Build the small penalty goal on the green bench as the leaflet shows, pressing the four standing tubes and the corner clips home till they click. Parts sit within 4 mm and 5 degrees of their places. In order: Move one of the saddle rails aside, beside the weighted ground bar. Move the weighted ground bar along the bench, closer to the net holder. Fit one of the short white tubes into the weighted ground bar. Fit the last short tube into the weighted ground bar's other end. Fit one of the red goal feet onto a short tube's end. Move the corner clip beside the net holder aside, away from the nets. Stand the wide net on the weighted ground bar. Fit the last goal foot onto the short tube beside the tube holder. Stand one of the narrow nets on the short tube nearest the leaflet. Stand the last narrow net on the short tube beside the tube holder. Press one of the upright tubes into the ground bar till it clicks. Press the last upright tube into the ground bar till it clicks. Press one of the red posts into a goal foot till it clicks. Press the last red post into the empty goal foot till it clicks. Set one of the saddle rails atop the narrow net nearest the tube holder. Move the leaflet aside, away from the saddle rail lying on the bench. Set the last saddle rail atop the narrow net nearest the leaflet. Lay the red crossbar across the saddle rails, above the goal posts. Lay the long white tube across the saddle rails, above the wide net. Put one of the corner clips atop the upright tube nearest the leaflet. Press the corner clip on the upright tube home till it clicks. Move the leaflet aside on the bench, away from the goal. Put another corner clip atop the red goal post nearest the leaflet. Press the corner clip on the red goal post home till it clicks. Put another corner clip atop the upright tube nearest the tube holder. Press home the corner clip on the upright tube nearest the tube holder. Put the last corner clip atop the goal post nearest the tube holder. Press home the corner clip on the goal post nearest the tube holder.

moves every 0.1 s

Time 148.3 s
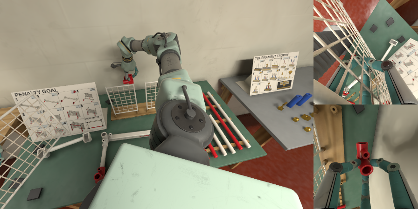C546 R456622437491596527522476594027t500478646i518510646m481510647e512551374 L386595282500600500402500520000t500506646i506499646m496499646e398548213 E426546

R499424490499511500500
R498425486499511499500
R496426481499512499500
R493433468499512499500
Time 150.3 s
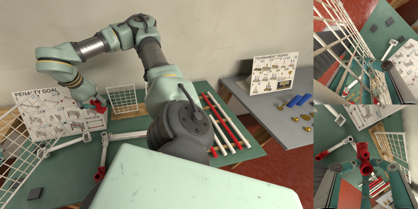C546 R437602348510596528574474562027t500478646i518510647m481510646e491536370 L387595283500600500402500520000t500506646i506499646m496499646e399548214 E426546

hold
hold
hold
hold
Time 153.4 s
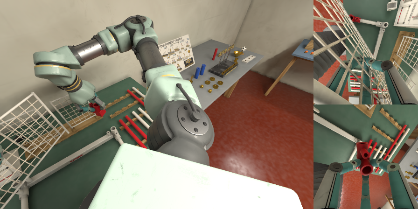C546 R436603347510596527575475561027t500478646i518510647m481510646e488537369 L386595282500600500402500520000t500506646i506499646m496499646e398548214 E426546

B497498491
B496496485
B494491470
B490487455
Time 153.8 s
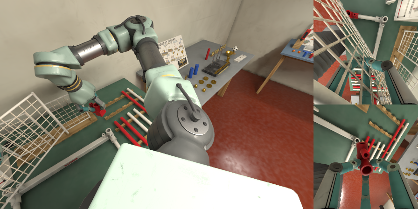C545 R437603348511595528575474561027t500478646i518510647m481510646e490537371 L387596283501600500402501520000t500506646i506499646m496499646e401548215 E426546

B486483443
B484480434
B483479427
B482478424
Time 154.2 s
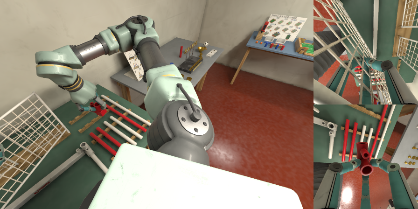C546 R437603348511596527575475561027t500478646i518510647m481510646e494537371 L387595283500600500402500520000t500506646i506499646m496499646e400548218 E426546

B481479425
Rt499508497i492495496m510495496 B482480429
B484482435
B487484444
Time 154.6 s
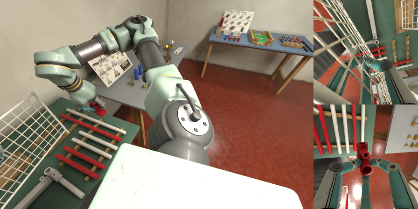C546 R436603347511596527575475561027t500478646i518510646m481511646e488537369 L387595282500600500402500520000t500506646i506499646m496499646e398548213 E426546

B490487456
B494491471
B497496486
hold
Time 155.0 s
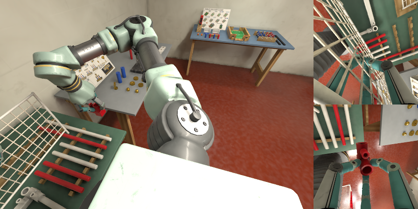C546 R436604347510596527575475561027t500478646i518510646m481511646e487537368 L386595282500600499402500520000t500506646i506499646m496499646e397548212 E426546

hold
hold
hold
hold
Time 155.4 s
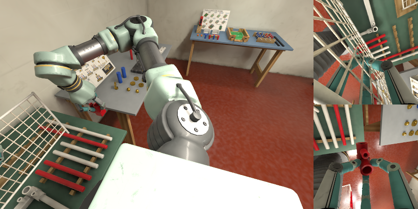C546 R436603347511596527575474561027t500478646i518510646m481511646e489537370 L387595283500600500402500520000t500506646i506499646m496499646e399548214 E426546

hold
hold
hold
E501501
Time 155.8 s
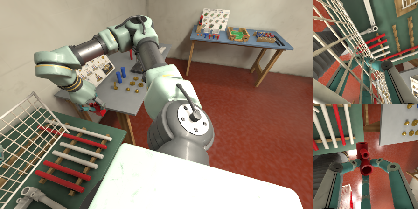C546 R436603347511596527575474561027t500478646i518510646m481511646e488537369 L386595282500600500402500520000t500506646i506499646m496499646e398548214 E426546

E510502
L502498499 E531504
Ri491497497m509493496 E560506
E592509
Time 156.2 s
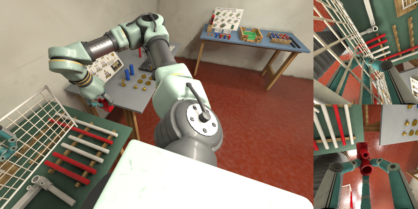C546 R449603354513596526581474553027t500478646i518510646m481511646e503537370 L393595294500600500405500530000t500506646i506499646m496499646e398548224 E432547

E621513
Lt500482488m524513480 E644515
Li475512480m524512480 E660517
Lt500483488 E667518
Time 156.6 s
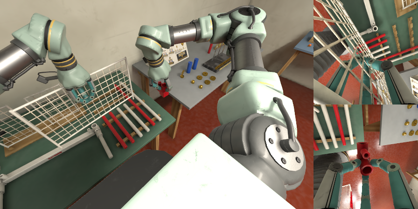C550 R521602363525596515597474502027t500479646i518511647m481510647e576536349 L443593342500600500435500576000t500506646i506499646m496499646e410546281 E464550

Lt500484487i475511480m523511480 E666518
Li476510480m523510480 E657517
Lt500485488m522510480 E640515
Ri492495496m510495495 Li477509481m522509481 E616512
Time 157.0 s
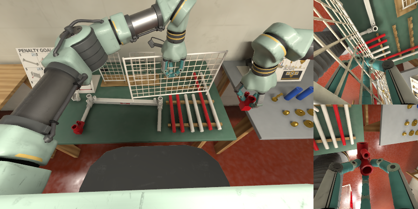C554 R593601329529596498581474447027t500479646i518511647m481510647e630535286 L516592357500600500490500599000t500506644i506499645m496499645e455545325 E498554

Lt500486489m521508482 E586509
Lt500487489i478508482 E553505
Li479507483m521507483
Lt500488489m520506483
